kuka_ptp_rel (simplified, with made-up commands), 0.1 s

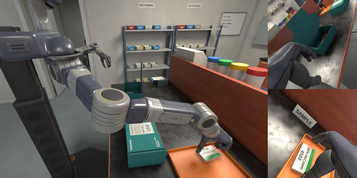R joints 72 81 -100 49 95 -39 -9, 547 -602 873, 0 0 -100, 96 -26 0, 96, tips 15 -12 123, 24 105 124, 7 106 126, -10 40 66, -22 39 59. L joints 86 79 -77 76 127 -88 -77, 422 392 1023, 10 -24 -97, -37 89 -26, 46, tips 15 -16 124, 24 -77 126, 6 -77 125, -10 -41 66, -21 -39 59. Torso joints 580. Base. Camera 85 -755 1337, 44 79 -44, 87 -49 -2

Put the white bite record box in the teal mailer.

R: PTP_REL {A1 0.00, A2 -0.11, A3 0.29, A4 -0.05, A5 -0.26, A6 -0.16, A7 -0.02}
